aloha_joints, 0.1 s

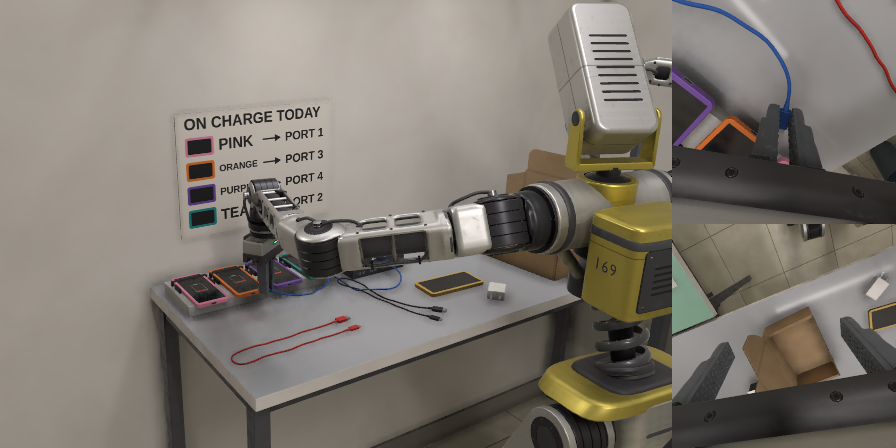R joints 1 125 30 120 -45 94 -139, 290 -281 1139, 0 0 -100, 0 100 0, 110. L joints 65 66 -59 72 78 -94 45, 468 489 889, 0 0 -100, -67 74 0, 11. Torso joints 379. Base. Camera -833 935 1518, 85 -40 -33, -42 -91 2
[1.126, 1.144, -1.026, 1.256, 1.362, -1.643, 0.793, 0.10, 0.009, 2.186, 0.525, 2.095, -0.781, 1.643, -2.420, 1.00, 0.379, 0.000, 0.000, 0.000]

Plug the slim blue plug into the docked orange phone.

[1.131, 1.116, -1.066, 1.207, 1.356, -1.603, 0.497, 0.00, 0.008, 2.185, 0.523, 2.098, -0.783, 1.639, -2.419, 1.00, 0.380, 0.000, 0.000, 0.000]
